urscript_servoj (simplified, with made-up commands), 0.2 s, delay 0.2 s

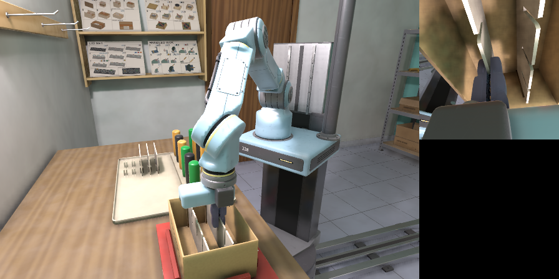R joints -15 56 11 71 -28 63 -49, 657 231 87, 0 0 -100, 87 -50 0, 2. Torso joints 515. Camera 996 536 427, -68 -66 -33, -69 72 -2
servoj([-0.2700, 0.9804, 0.1903, 1.2419, -0.4927, 1.0943, -0.8508])
rq_move(247)
set_torso([0.515])

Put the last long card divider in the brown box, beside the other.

servoj([-0.2704, 0.9876, 0.1900, 1.2438, -0.4905, 1.0811, -0.8438])
rq_move(205)
